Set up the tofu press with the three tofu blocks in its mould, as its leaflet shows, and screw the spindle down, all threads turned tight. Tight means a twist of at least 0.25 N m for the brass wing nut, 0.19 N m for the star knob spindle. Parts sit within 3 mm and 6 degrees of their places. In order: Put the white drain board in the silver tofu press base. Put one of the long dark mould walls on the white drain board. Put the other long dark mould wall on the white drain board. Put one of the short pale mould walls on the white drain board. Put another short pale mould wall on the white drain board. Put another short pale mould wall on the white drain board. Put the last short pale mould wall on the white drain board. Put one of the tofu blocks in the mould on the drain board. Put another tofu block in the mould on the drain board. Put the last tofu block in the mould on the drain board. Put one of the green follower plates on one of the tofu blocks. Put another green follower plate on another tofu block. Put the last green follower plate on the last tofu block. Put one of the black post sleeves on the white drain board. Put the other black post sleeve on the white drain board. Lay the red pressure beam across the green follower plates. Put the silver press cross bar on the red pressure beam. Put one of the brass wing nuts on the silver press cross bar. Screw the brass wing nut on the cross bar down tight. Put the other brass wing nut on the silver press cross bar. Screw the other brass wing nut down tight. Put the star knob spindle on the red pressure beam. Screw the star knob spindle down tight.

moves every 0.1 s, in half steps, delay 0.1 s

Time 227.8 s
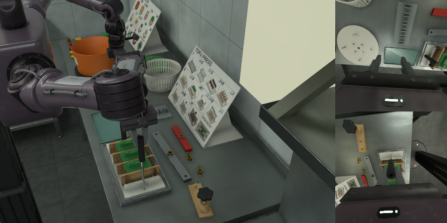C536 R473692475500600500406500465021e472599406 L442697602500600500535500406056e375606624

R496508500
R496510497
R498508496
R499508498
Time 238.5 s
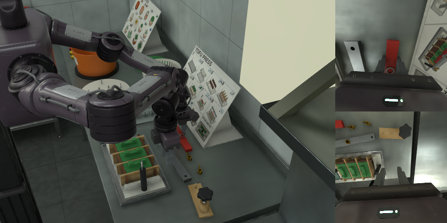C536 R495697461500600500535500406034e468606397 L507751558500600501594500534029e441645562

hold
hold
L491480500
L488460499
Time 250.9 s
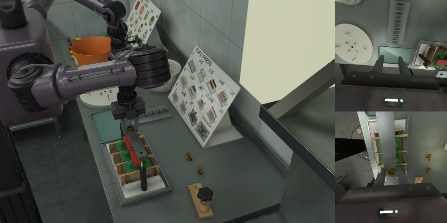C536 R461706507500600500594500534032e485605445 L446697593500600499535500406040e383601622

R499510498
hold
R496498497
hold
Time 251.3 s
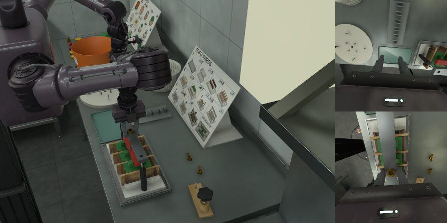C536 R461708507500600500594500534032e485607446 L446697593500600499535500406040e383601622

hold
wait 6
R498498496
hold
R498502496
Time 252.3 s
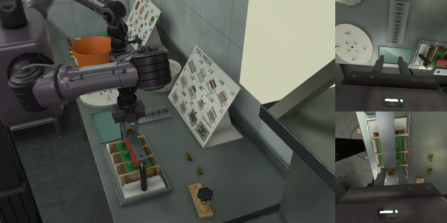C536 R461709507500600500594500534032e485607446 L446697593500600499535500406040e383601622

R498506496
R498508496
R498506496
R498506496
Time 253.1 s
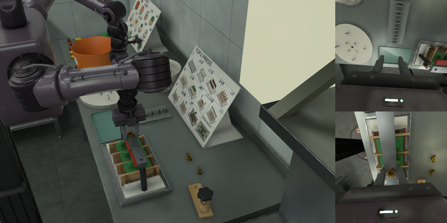C536 R461713507500600500594500534032e486609447 L446697593500600499535500406040e383601622

R499508498
R499506498
R498506496
R497502499
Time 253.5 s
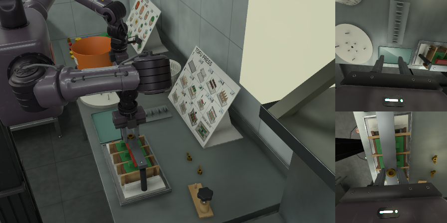C536 R461715507500600500594500534032e486611447 L446697593500600499535500406040e383601622

R496500502
R496498497
R494498494
R498498492
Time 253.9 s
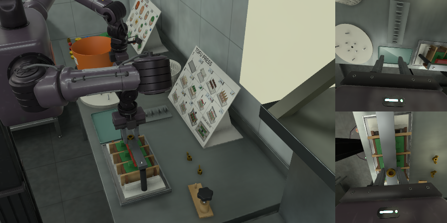C536 R461716507500600500594500534032e486611447 L446697593500600499535500406040e383601622

R502498492
R503498496
R503500501
R498500501
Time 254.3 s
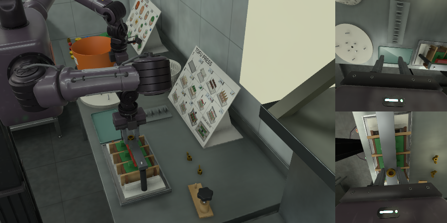C536 R461716507500600500594500534032e486612447 L445697593500600499535500406040e383601622

R494498501
R494498497
R494498494
R497500495
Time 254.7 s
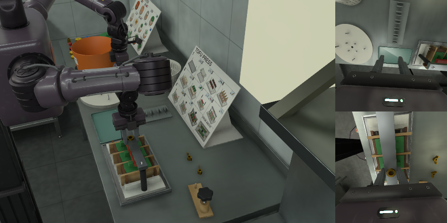C536 R461717507500600500594500534032e486612448 L446697593500600499535500406040e383601622

R500504496
R500506496
R499506498
R499504498
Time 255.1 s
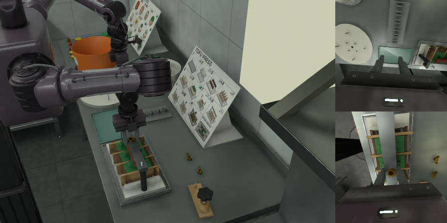C536 R461719507500600500594500534032e486613448 L446697593500600499535500406040e383601622

R499504498
hold
hold
hold
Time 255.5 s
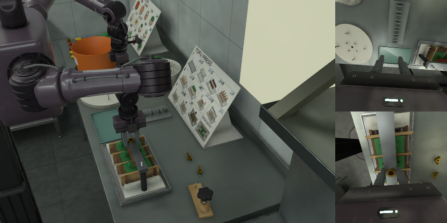C536 R461720507500600500594500534032e486614448 L446697593500600499535500406040e383601622

R498500496500500500510
hold
hold
hold
hold
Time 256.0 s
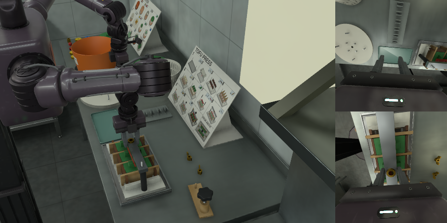C536 R461720507500600500594500534042e486614448 L446697593500600499535500406040e383601622

hold
hold
hold
R499482498 L484498534502500499500
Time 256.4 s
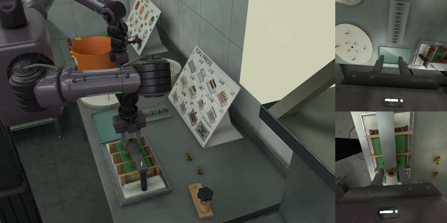C536 R461720507500600500594500534042e486614448 L446697593500600499535500406040e383601622

R499464498 L474498564
R499452498500504500500 L478498548
R502450499500510500490 L490498515
R517464502500528500500
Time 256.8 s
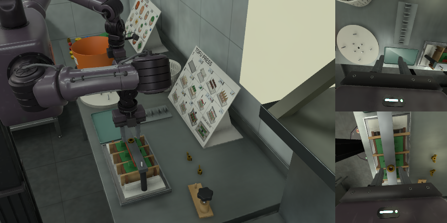C536 R461710508500600500595500531042e486609446 L442697603500600500535500406040e375604624

R531482503500548500500
R544498506500566500500e501506497
R549510510500580500500e502514499
R550514512500584500500
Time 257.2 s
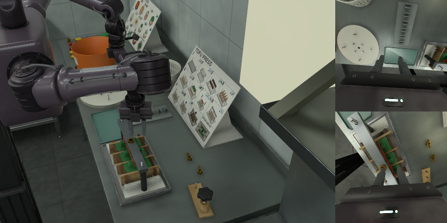C536 R471709509499600500599501483032e486610444 L442697602500600500535500406040e376604624

R549512510499586498500
R550510509501586497500
R550512509502584499500
R550512509500584500500
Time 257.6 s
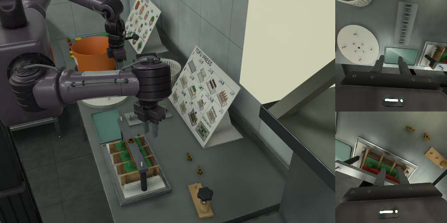C536 R482712512500600500567500426032e486615444 L442697602500600500535500406040e375604624

R550514509499586498500e501512518
R550514512501586497500e500500521
R551512511502584499500e500506521 Le510492497
R551516511500584500500
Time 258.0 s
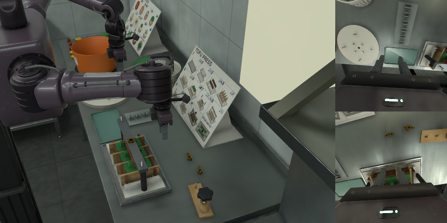C536 R494716515500600500508500400032e486617447 L442697602500600500535500406040e375604623

R551526511500586500500
R550542509500586500500 L498500496
R550552509501584497500
R549560510499584498500
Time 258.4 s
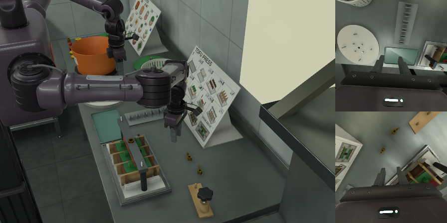C536 R506725518500600500445499417032e486626453 L442697602500600500535500406040e375603623

R549562510500582500500
R541558508502570499500
R530550504501552497500
R516538500501530497500
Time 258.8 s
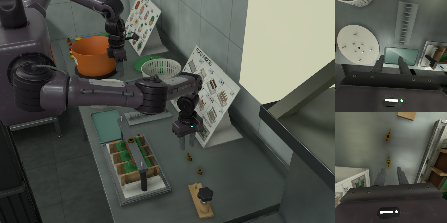C536 R515738520499600499410499456032e482637462 L442697602500600500535500406040e375603623

R506524499501514497500
R501510497
R500502496500500500500
hold
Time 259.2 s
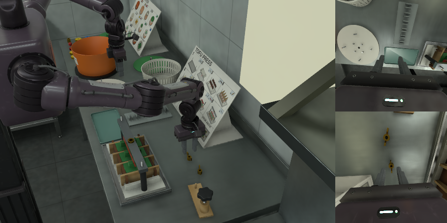C536 R516741520500600500407500462032e481639463 L442697602500600500535500406040e375603623

hold
R496504497
R496512497
R496520497
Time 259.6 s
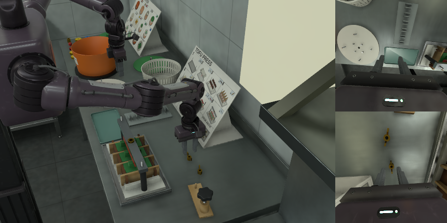C536 R516743520500600499407500462032e481640464 L442697602500600500535500406040e375603623

R498526496
R497528495
R498526496
R496520497
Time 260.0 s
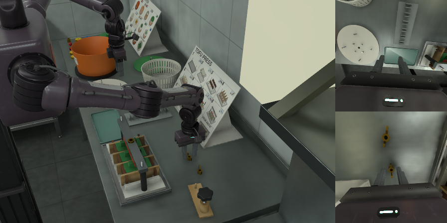C536 R516749520500600499408500462032e478644467 L442697602500600500535500406040e375603623

R498512496
R498506496
hold
hold
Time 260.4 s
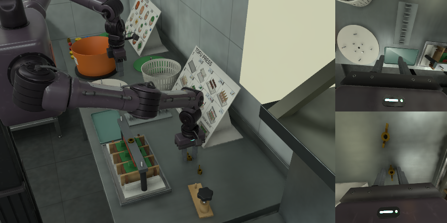C536 R516751520500600500407500462032e478645468 L442697602500600500535500406040e375603623

R497498495500500500476
hold
hold
hold
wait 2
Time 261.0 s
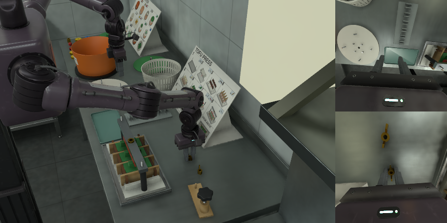C536 R516751520500600499407500462017e478645468 L442697602500600500535500406040e375603623

hold
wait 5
R495480496
R492460498
R482440501500496500500e518462479
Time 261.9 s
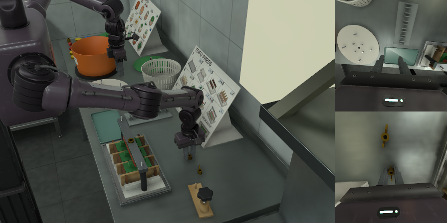C536 R516747520500600499407500462017e479643465 L442697602500600500535500406040e375603623

R471424505500490500500
R455414509500486500500
R441410514501482502500
R435410515498480501500
